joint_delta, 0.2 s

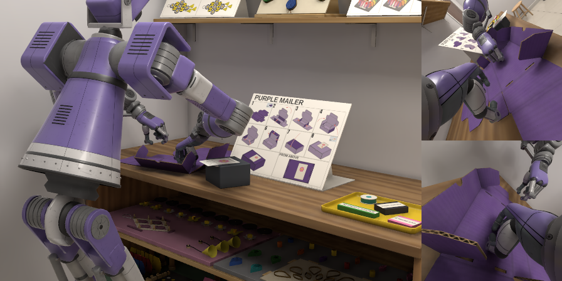R joints 75 22 -75 77 77 -47 -40, 504 36 -4, 9 2 -100, 13 99 3, 1, tips 18 36 104, 19 60 105, 7 44 71, -10 41 63. L joints 70 41 -48 64 102 -68 -92, 569 214 53, 24 -13 -96, 0 99 -14, 26, tips 16 -18 106, 16 -75 107, 7 -43 74, -10 -41 66. Torso joints 467. Base. Camera -1252 -1174 524, 83 52 -19, 53 -85 0

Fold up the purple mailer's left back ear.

R496499497493499501495503t500498502i499501502m500500499r500499500 L511468495415480510436501t500500500i500500500m500500500r500500500 T499 B500500500
